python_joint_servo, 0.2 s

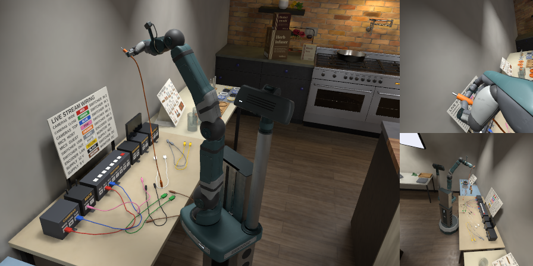R joints 69 -9 45 77 79, 231 -346 1691, 80 -43 -43, -51 -85 -10, 1, tips 18 34 106, 19 56 108, 6 46 62. Torso joints 647. Base. Camera 752 862 2043, -53 -70 -48, -81 58 3
arm.servo_j([1.204, -0.149, 0.788, 1.346, 1.377])
arm.gripper.move(0.001)
arm.move_thumb(0.018, 0.034, 0.106)
arm.move_index(0.019, 0.056, 0.108)
arm.move_middle(0.006, 0.046, 0.062)
torso.move(0.647)
base.move(0.000, 0.000, 0.000)

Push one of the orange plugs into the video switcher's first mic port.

arm.servo_j([1.204, -0.149, 0.787, 1.347, 1.377])
arm.gripper.move(0.000)
arm.move_thumb(0.019, 0.040, 0.104)
arm.move_index(0.020, 0.049, 0.104)
